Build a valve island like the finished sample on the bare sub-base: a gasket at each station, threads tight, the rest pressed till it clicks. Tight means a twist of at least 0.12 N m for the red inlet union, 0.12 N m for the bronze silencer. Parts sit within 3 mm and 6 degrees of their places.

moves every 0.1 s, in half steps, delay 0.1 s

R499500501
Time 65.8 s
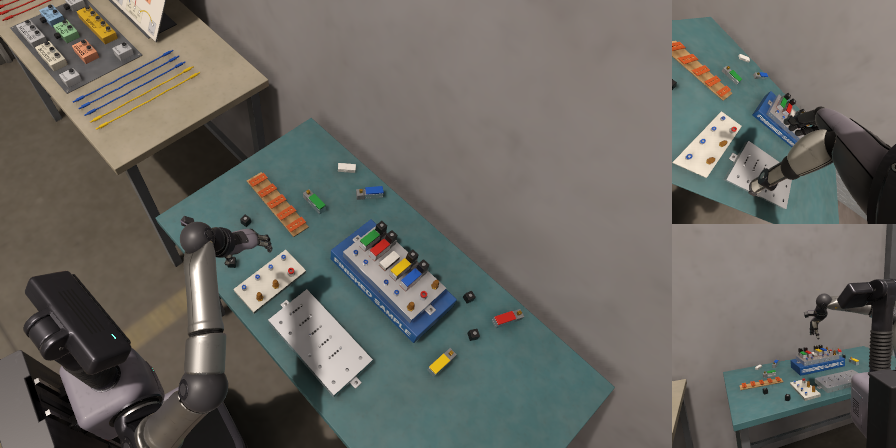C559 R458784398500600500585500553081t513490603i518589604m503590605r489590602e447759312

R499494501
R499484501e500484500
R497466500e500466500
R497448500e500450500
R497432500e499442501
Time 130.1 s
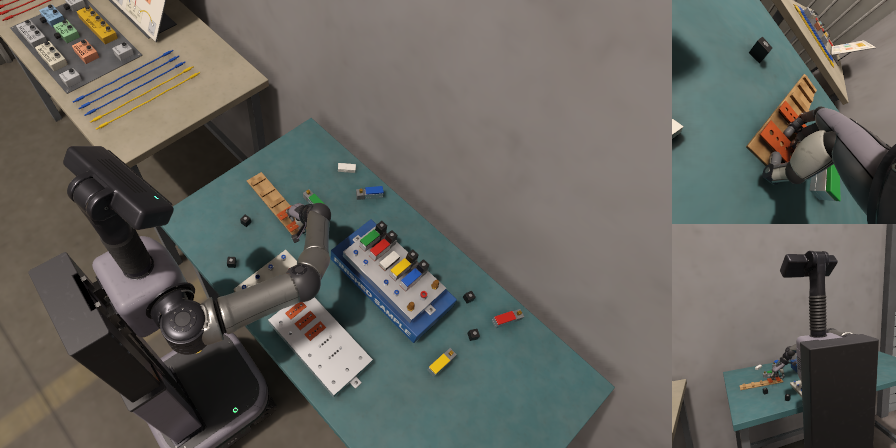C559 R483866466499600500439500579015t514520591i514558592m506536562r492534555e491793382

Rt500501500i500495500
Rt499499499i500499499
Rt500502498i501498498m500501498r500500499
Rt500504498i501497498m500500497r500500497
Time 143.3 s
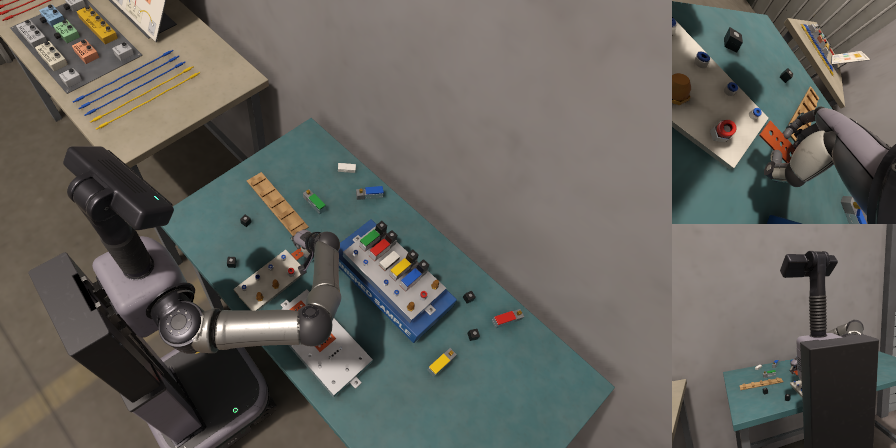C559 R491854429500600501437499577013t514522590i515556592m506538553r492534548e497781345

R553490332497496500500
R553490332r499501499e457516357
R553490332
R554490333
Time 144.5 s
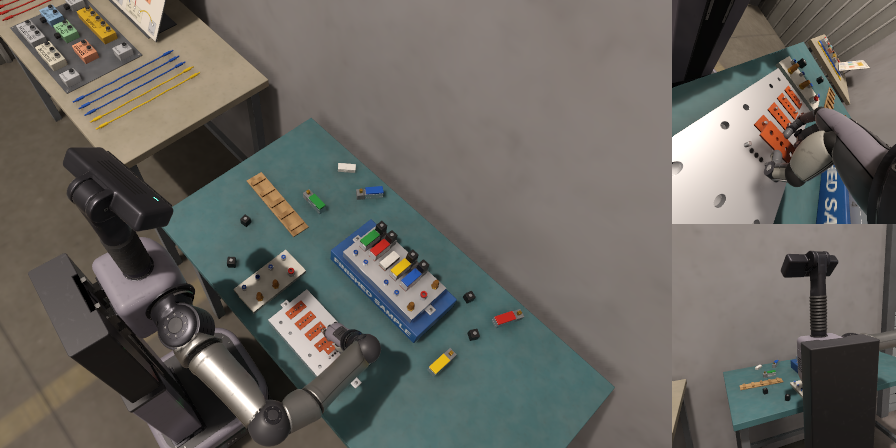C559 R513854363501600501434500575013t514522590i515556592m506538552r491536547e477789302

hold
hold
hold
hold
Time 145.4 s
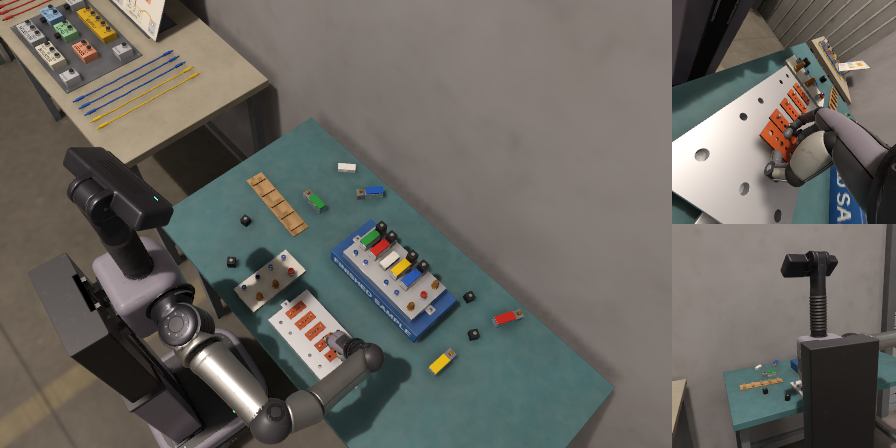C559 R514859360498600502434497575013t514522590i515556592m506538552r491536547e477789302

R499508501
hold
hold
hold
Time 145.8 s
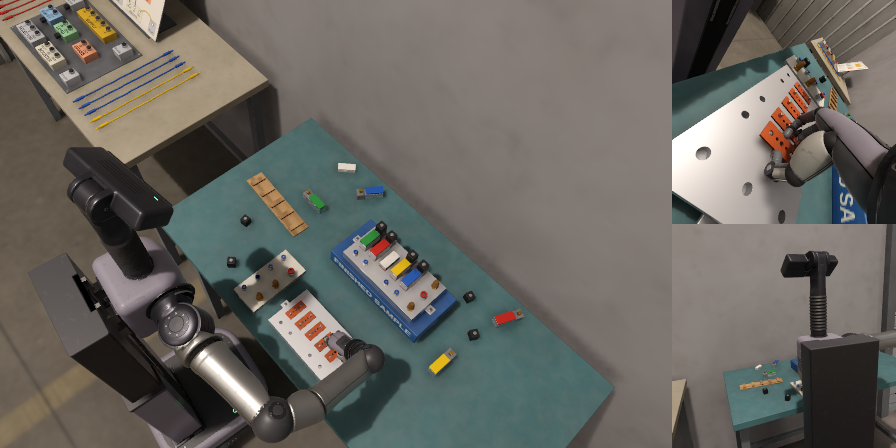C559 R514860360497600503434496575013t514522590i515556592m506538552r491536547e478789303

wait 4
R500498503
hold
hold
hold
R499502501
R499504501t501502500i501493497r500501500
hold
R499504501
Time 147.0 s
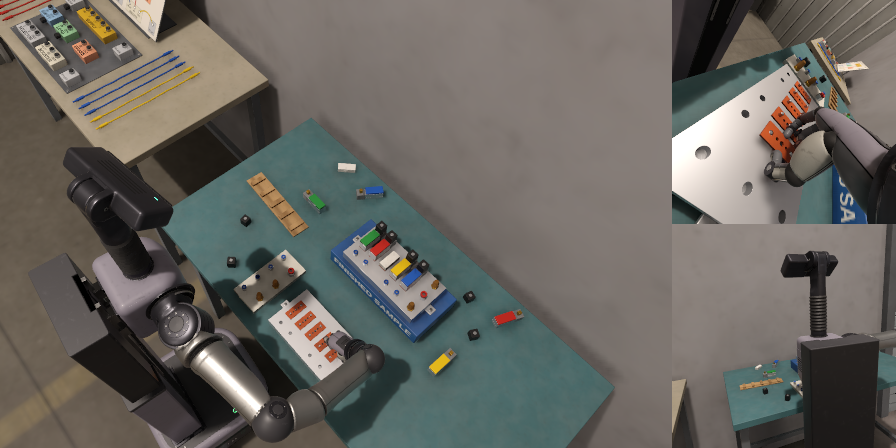C559 R514860360497600503434496575013t514522591i515556592m506538552r491536547e478789303

hold
R499500501t500504498i501494497
hold
hold
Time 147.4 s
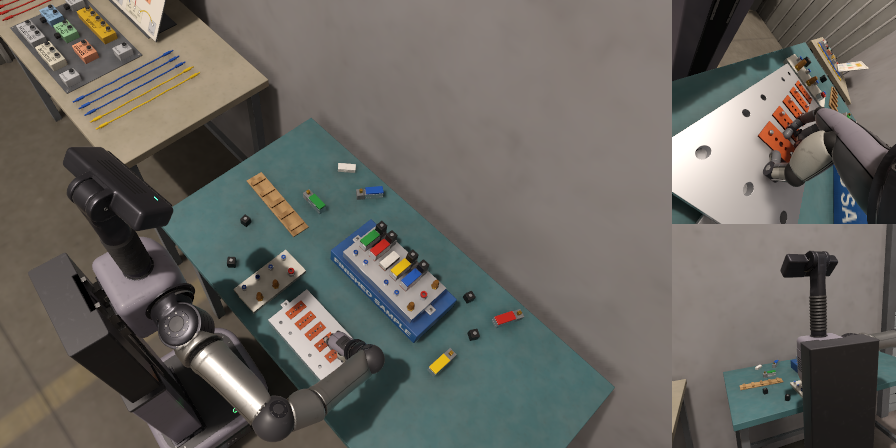C559 R514861361497600503434496575013t515521591i515555591m506538552r491537547e478789304

Rt500502499i500497499
Rt500500501i500500501
Rt500498500i500501500
Rt500496501i500502500
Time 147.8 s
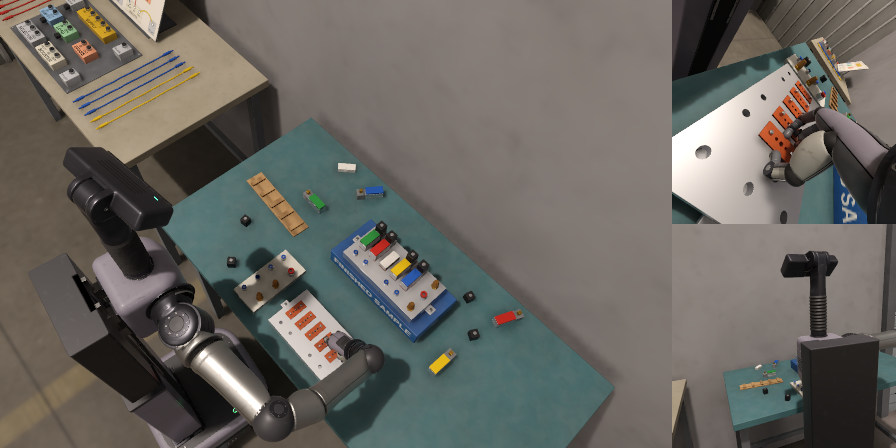C559 R514861361497600503434496575014t515521592i515556592m506538552r491537547e478789304

Rt500495500i500503499
Rt499494500i499506500m500499502r500499502
Rt498495499m500500505r500499504
Rm500500505r500499504
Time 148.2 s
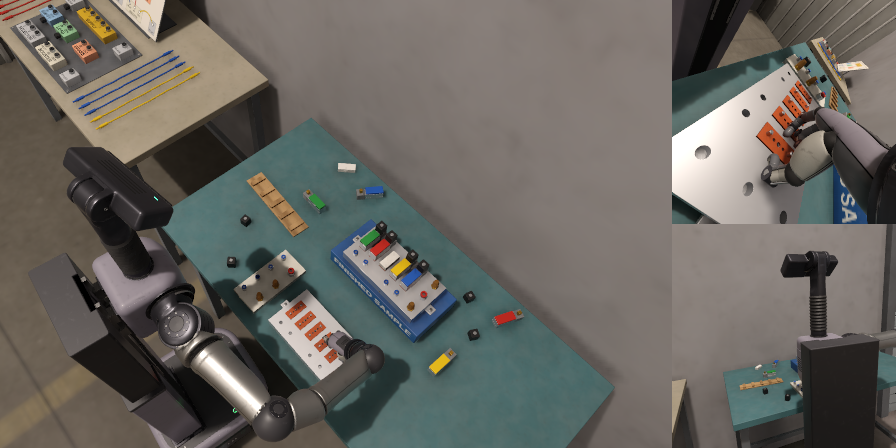C559 R514861361497600503434496575022t514515591i514561592m506537554r491536548e478789304

Rm500500505r500499505
Rt500502500m500500505r500499504
R499494501m500499504r501499504
R499486501499500499500m500499503
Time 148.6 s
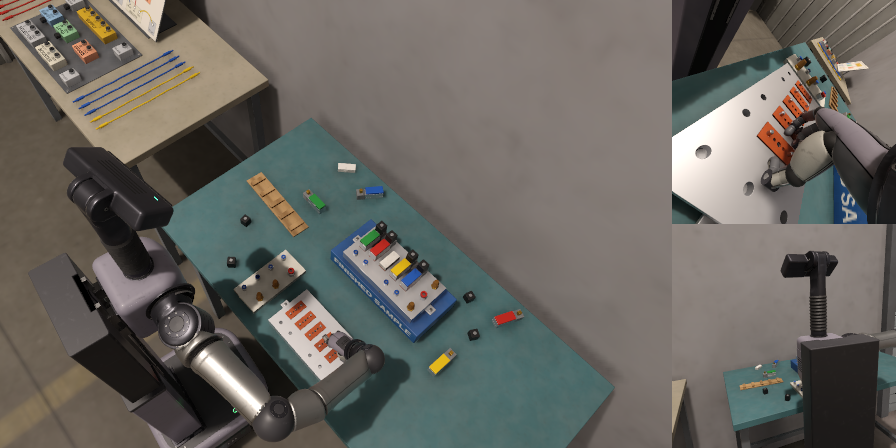C559 R514861361497600503434496575023t513515591i514562592m506537561r491534554e478789304

R499478501497500497500
R499470501
R499464501497500497500
R499458501497500497500
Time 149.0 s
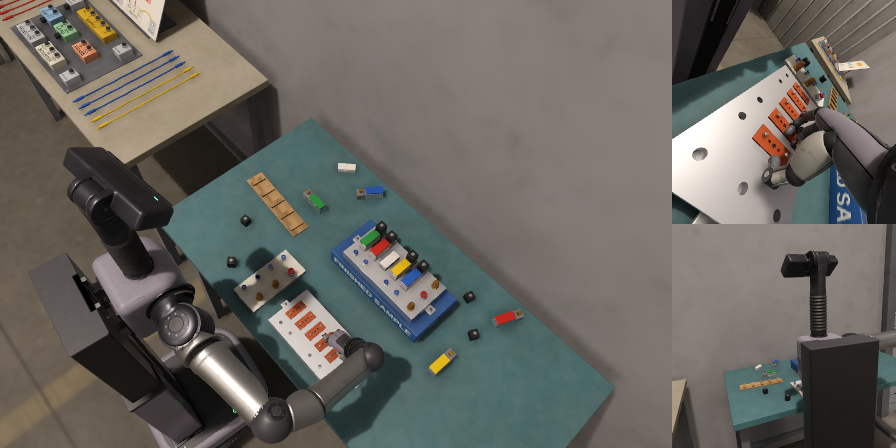C559 R514858361498600502434498575021t514516591i514562592m506536562r492534555e478789303

R497464500497500497500
R497474503
hold
R499494501
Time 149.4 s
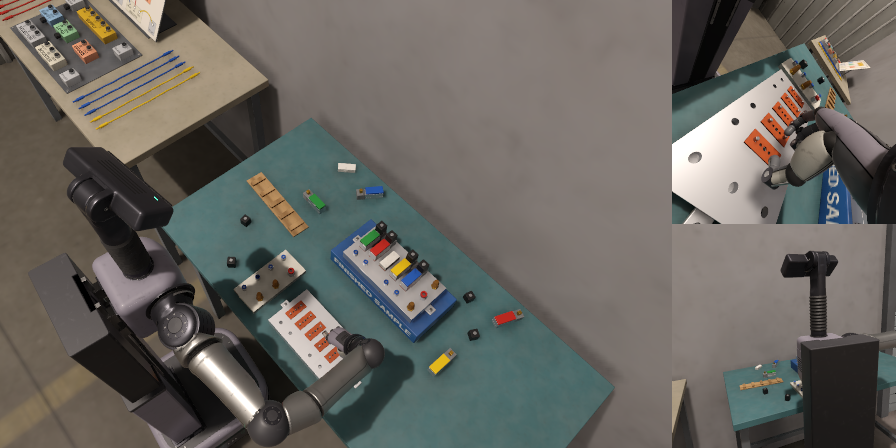C559 R514853360500600500434499575021t514516591i514562592m506536562r492534555e476789301

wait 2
Rt500500501i499501502
Rt501496507i499506508
Rt500487512i498516512
Rt502478512i500521510
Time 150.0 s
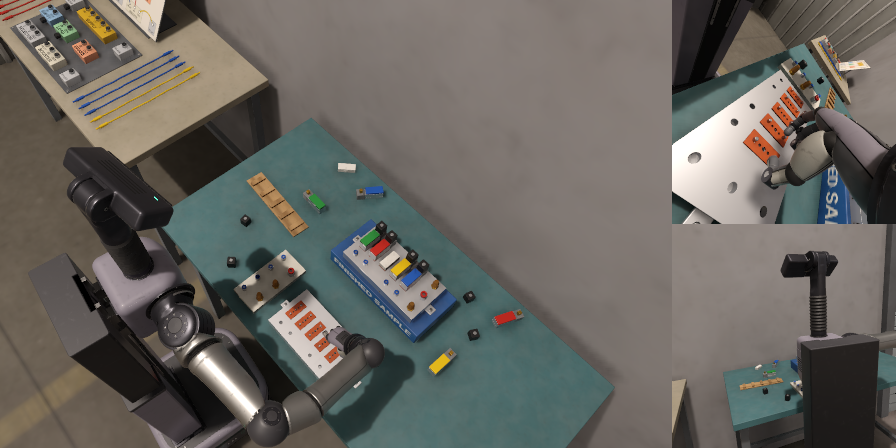C559 R514853360500600500434500575025t514514594i513566597m506536562r492534555e476789301

Rt500478506i501517505
Rt499486501i501508501
Rt498494499i500505499
Rt498497499
hold
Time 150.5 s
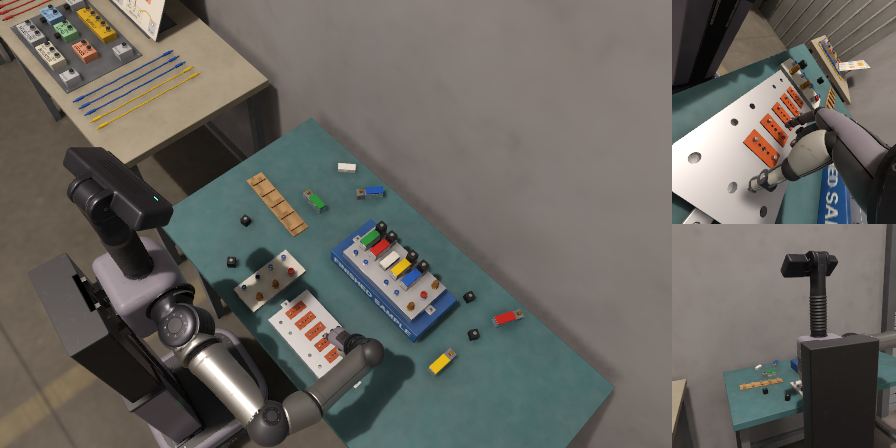C559 R514853360500600500434500575058t514491604i513586604m506536562r492534555e476789301

Ri500501500
hold
hold
R496498504t500502501i500499501
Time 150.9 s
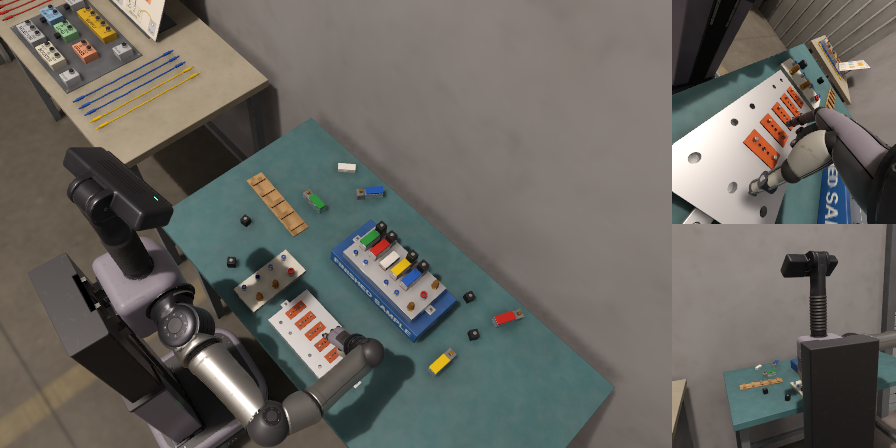C559 R514853360500600500434500575061t512489603i513589604m506536562r492534555e476789301

R489496517499496499500t500515502i500491502
R477494539499490499500t500517501i500489501
R461490570500480500500i500485501
R444486602500472500500t500509500i500488500
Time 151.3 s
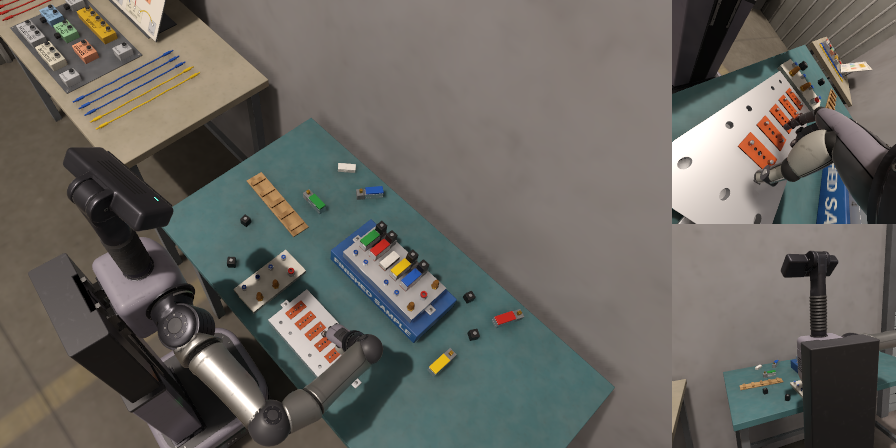C559 R512852363500600500432500573043t512503605i513580605m506536562r492534555e477789302

R431482627500466500500t500513500i500488500
R423480642500462500500t500509500i500488500e560476579
R417480648500460500500t500506500i500490500
R414480650500460500500t500502500i500495500
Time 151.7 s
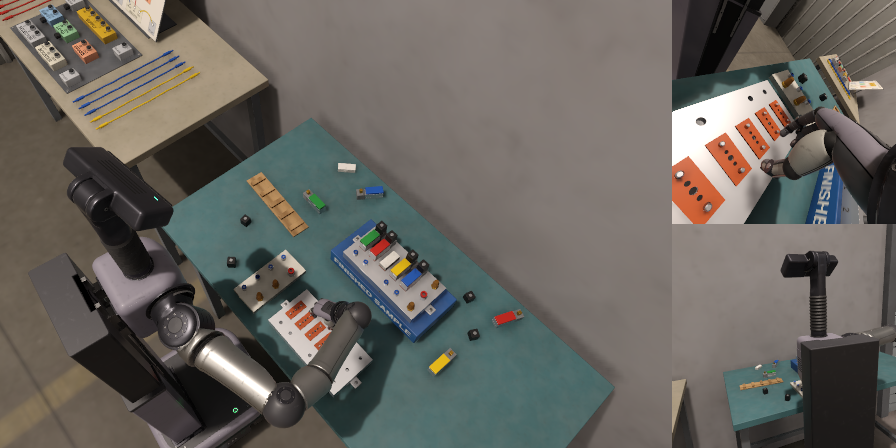C559 R503850382500600499420501561024t512514605i513565605m506536562r492534555e483785310

R412480653501460501500t500502500i500497500
R413480652501460501500t500503500
R414490648503460500500i500496499
R421502635501464499500t501507499i501492499m500500498r500500498
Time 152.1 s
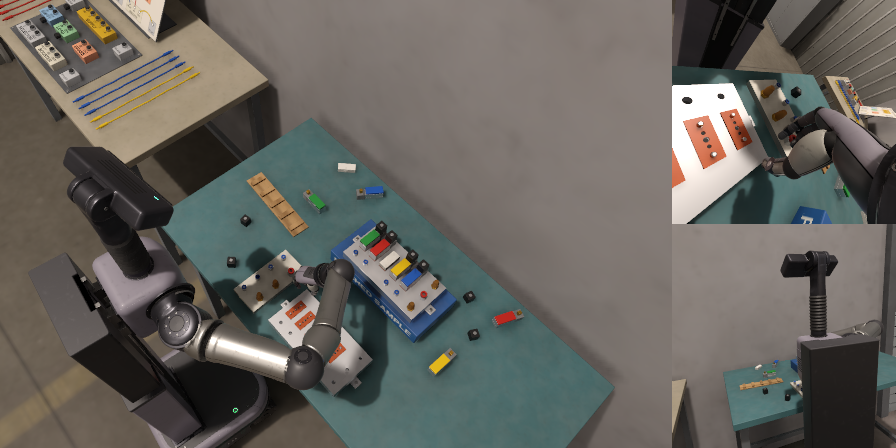C559 R490847405500600499409500543020t512517605i513561605m506536562r492534555e493781328

R437520606501472499500t500501500i500501500m500500501r500500501
R456534572500482500500i500503501
R475530540501490501500
Rt500499500
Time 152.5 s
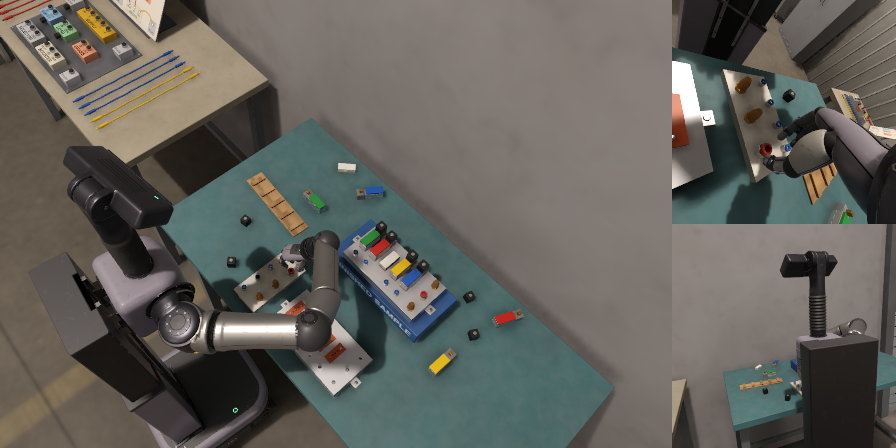C559 R482850421500600499404500529017t513519604i513560605m506536562r492534556e497780347

hold
hold
hold
hold
R497510500501502499500e501512496
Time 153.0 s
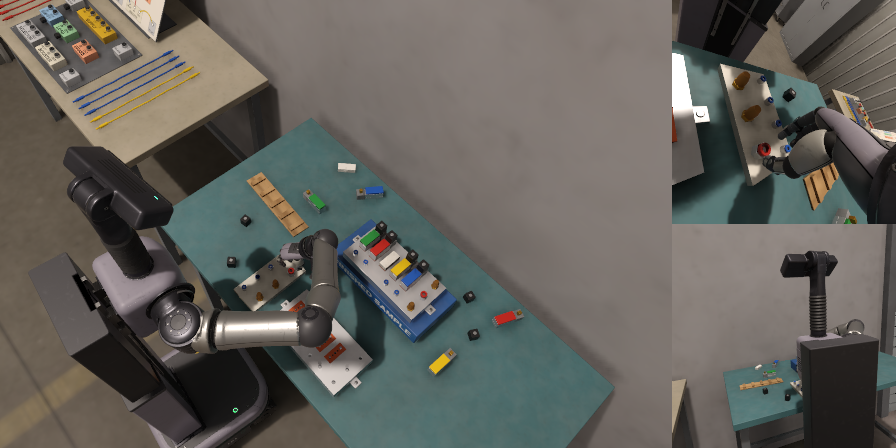C559 R481852422500600500404500527018t513518604i513561606m506536563r492534556e497781350

R497522500501504499500
R497534500501506499500
R499540499
R499538499
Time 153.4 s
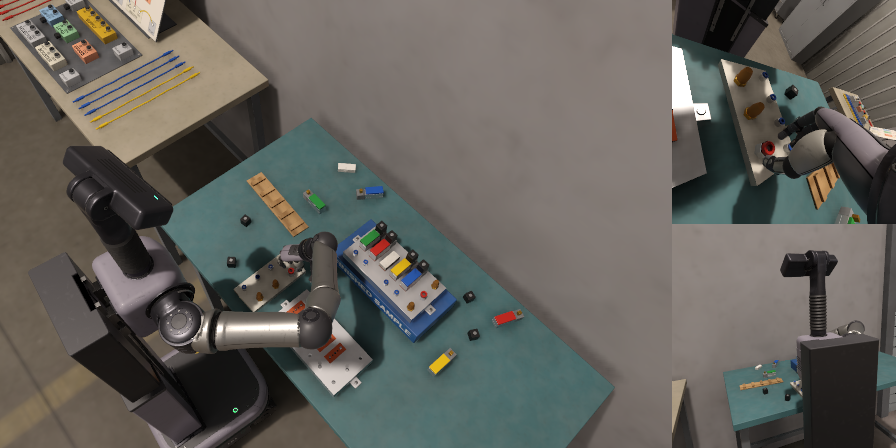C559 R481856422500600501404500530018t513518604i513561606m506536563r492534556e497783350

R497532500
R497520500
hold
hold
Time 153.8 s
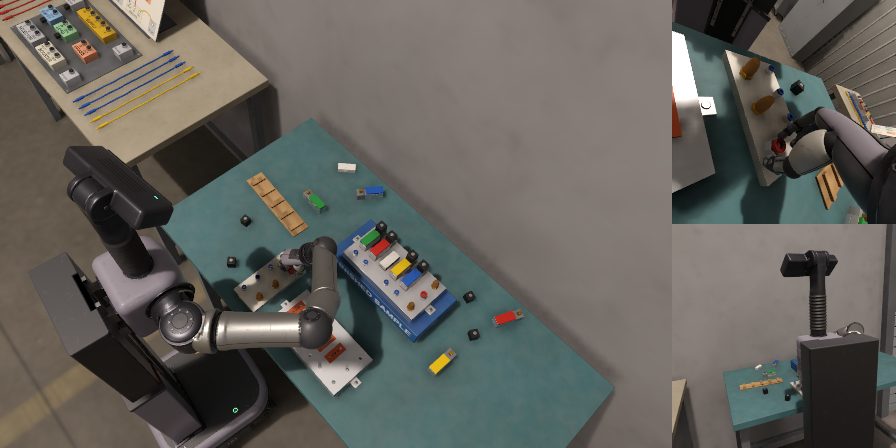C559 R481860422500600501405500530018t513518604i513561606m506536563r492534556e498785351

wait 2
Rt500505500i500493500
hold
Rt500505500i500493499
Rt500504500i500493499
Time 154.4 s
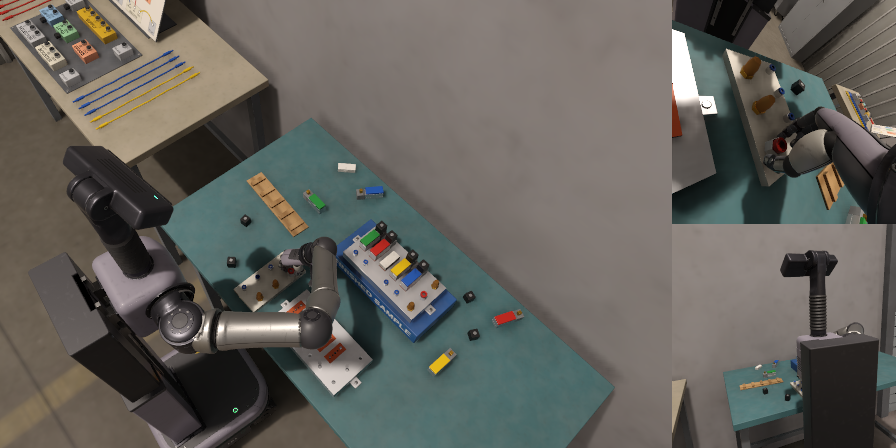C559 R481860422500600501405500530013t513521604i513556606m506536563r492534556e498785351

Rt500504500i500495500
Rt500503499i500496499m500500499r500500499
R499500501t501508498i502491497m500500498r500500498
Rt501513496i502486495m500500497
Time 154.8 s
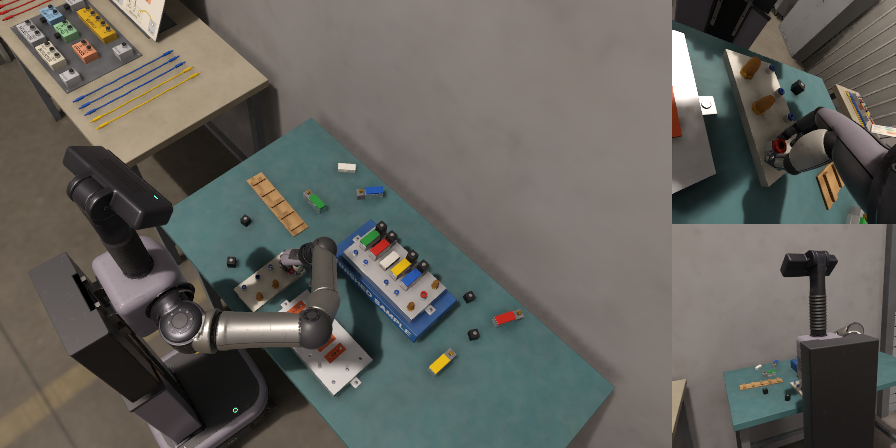C559 R481860422500600501405500530009t513523605i513553606m506536562r492534556e498785351

R499494501t501514496r500500497
R499482501t501514496i502485495m500500497
R503464491499498499500r500500498
R512442476499492499500m500500497r500500498
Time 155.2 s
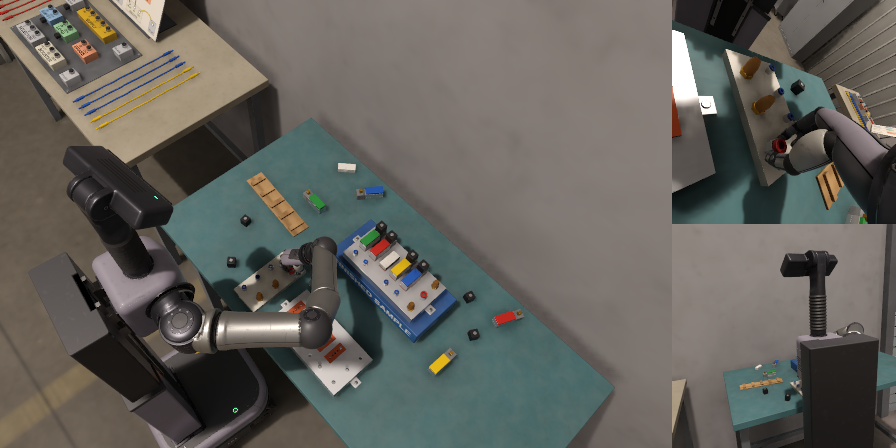C559 R481859422500600501405500530008t513524604i513552605m506536559r492534552e498784350

R530434446499484499500t501514496m500500497r500500498
R550442407500474500500
R568458374500464500500m500500497r500500498e487490410
R580472355500458500500e482502403
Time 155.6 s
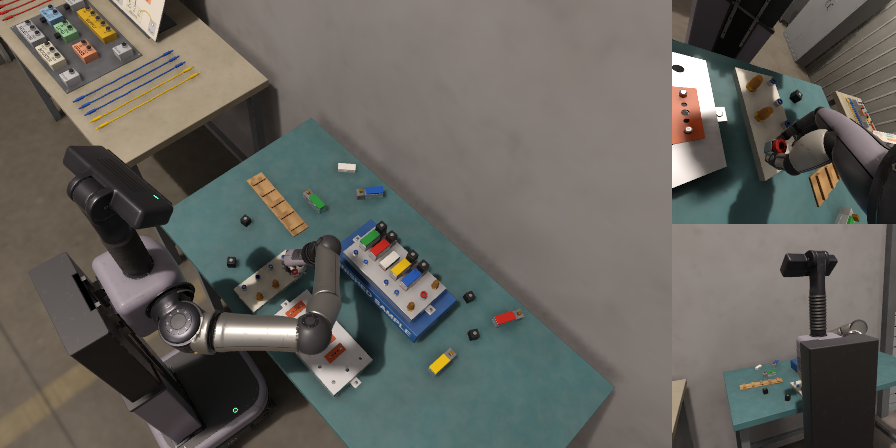C559 R484851415501600500403501524008t513524604i513552605m506537556r492534551e497781345

R584482345499456501500
R587488342497456500500m500501498r499501498
R587490342497456500500
R587490342497454500500
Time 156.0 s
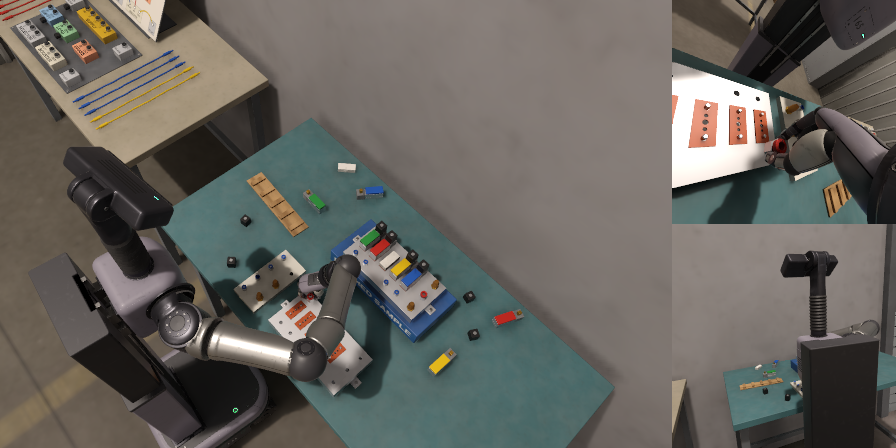C559 R498848390501600501400501500008t513524604i513552605m506537554r492535548e493781328

R588490341497454500500
R588492341497454500500i502486495r500501499
R583500347497456500500
R576514360497460500500e482518464
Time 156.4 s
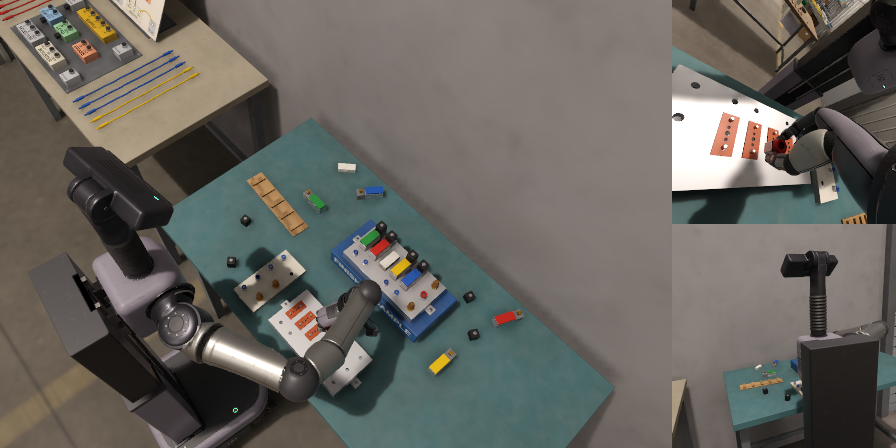C559 R512846366501600501403501477009t513524604i513552605m506538553r491536547e489782319

R560528388497468500500e488516478
R539538424e497518492
R520536459497488500500
hold
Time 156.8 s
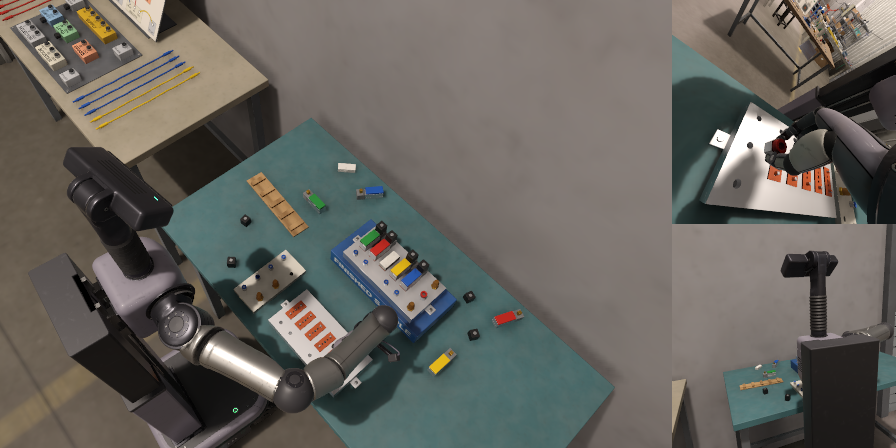C559 R521850350500600501408500462009t513524604i513552605m506538553r491536547e488784317

R503512494
hold
hold
hold
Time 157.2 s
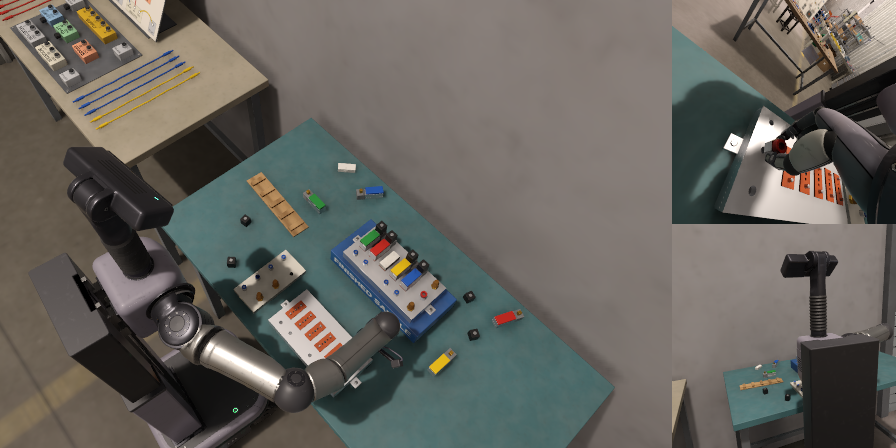C559 R521853348500600500408500460009t513524604i513552605m506538553r491536547e488785317

hold
R499500501
R499504501
R499506501
R499506501
R499506501
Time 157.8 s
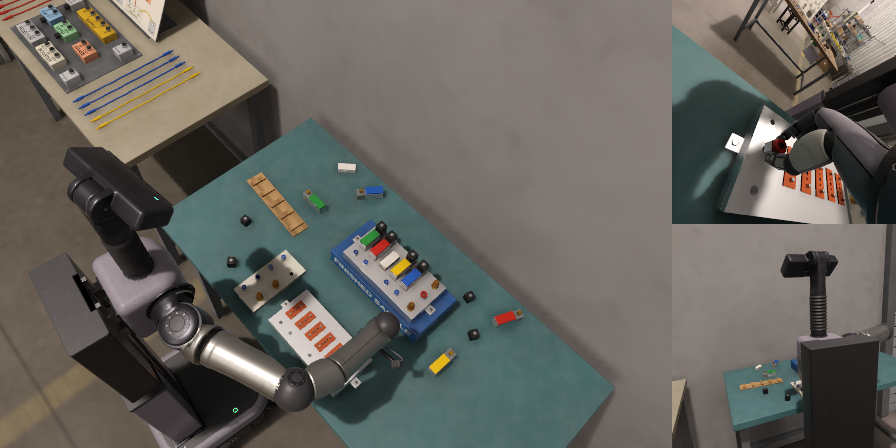C559 R522853348500600500408500460009t513524604i513552605m506538553r491536547e489785317

R497506500
R497506500
R497508500
hold
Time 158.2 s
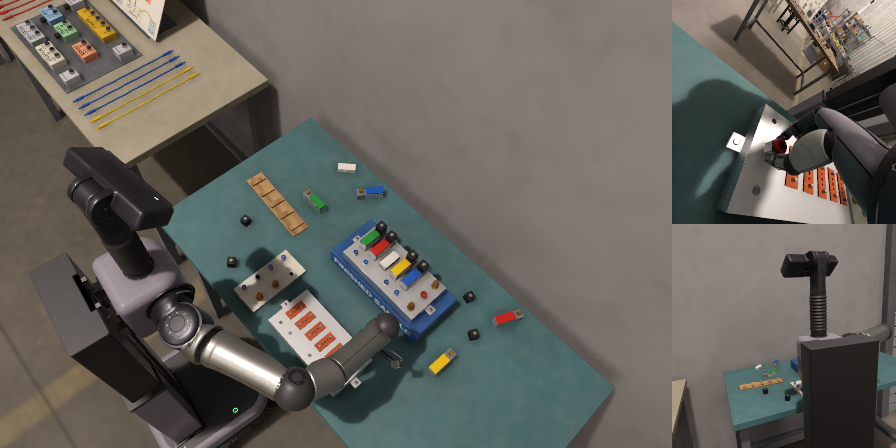C559 R522854348500600500408500460009t513524604i513552605m506538553r491536547e489785318

hold
R499506499
hold
hold
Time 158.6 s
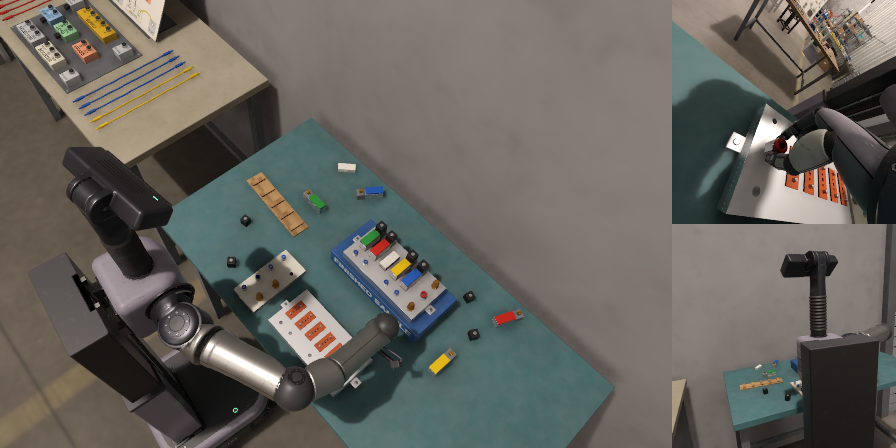C559 R521855348500600500408500460008t513524604i513552605m506538553r491536547e489785318

R499500501
R499496501
R499492501
R499488501
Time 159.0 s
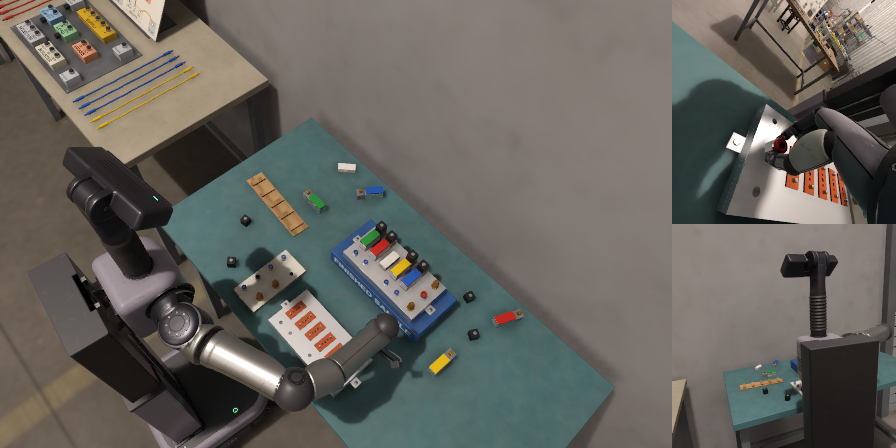C559 R521855348500600500408500460008t513524604i513552605m506538553r491536547e489785318

hold
hold
hold
hold
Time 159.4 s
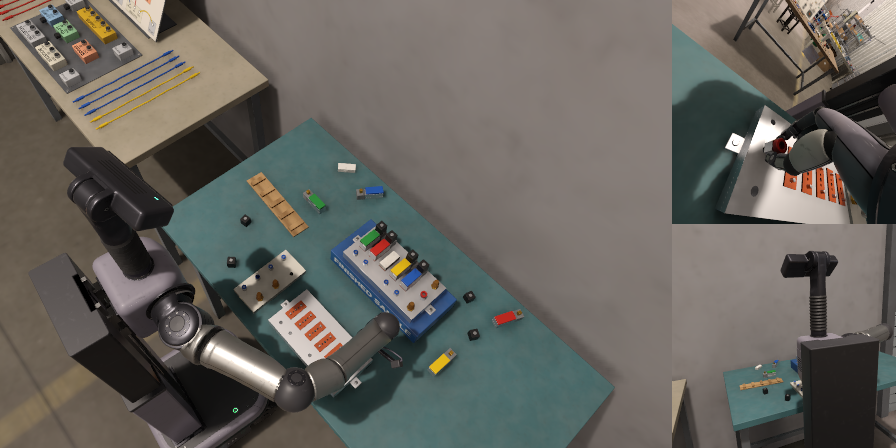C559 R521853348500600500408500460009t512524604i513552605m506538553r491536547e488785317

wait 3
R499498499
R499502499
R499504499
R499506501
R499506501
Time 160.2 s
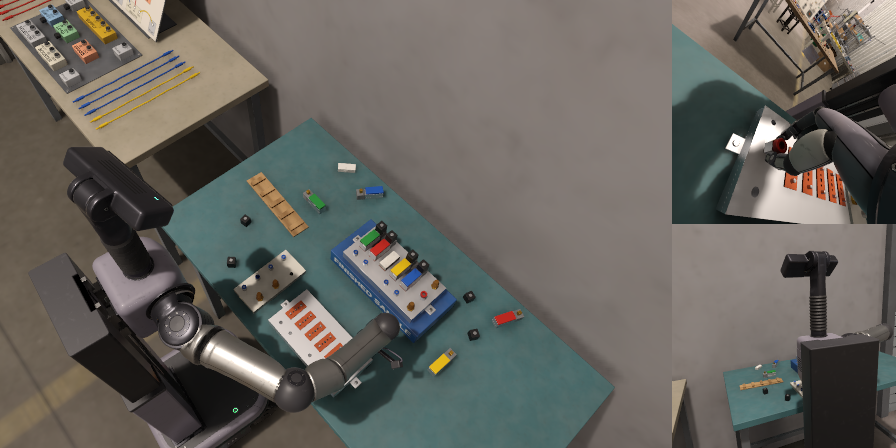C559 R521854348500600500408500460009t512524604i513552605m506538553r491536547e488785317

R499508501
R499508501
hold
hold
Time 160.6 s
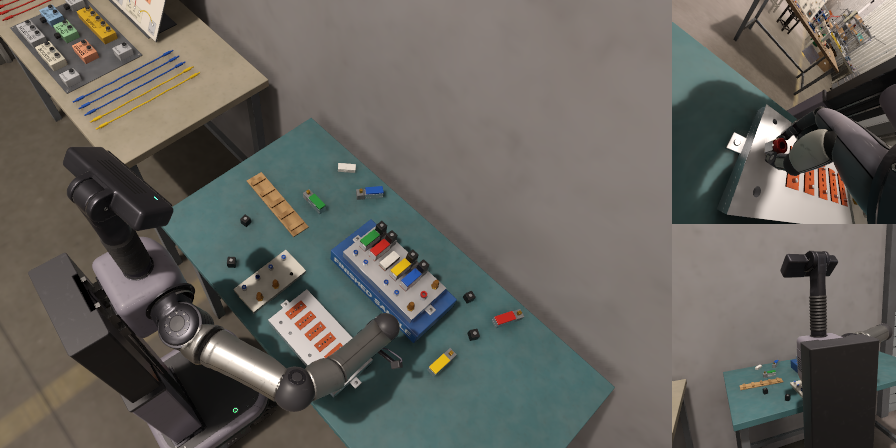C559 R521855348500600500408500460009t513524604i513552605m506538553r491536547e489785318

hold
R499500501
R499496501
R499492501
R499490501
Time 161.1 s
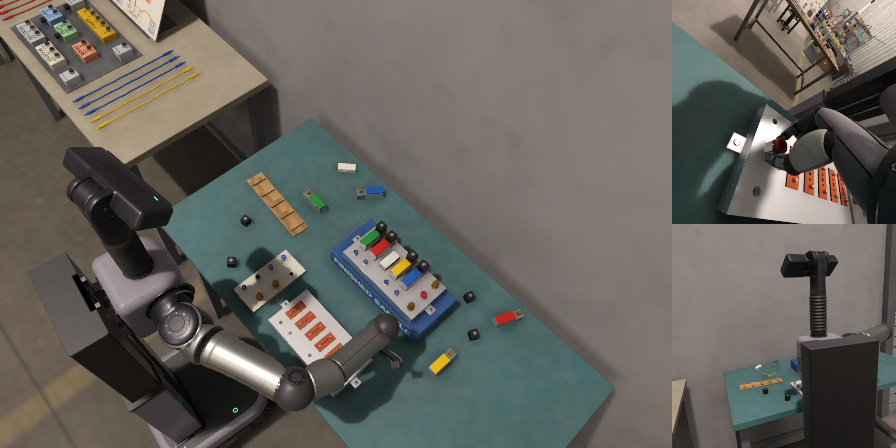C559 R522855348500600500408500460009t513524604i513552605m506538553r491536547e489785318

R497490500
hold
R497494500
hold
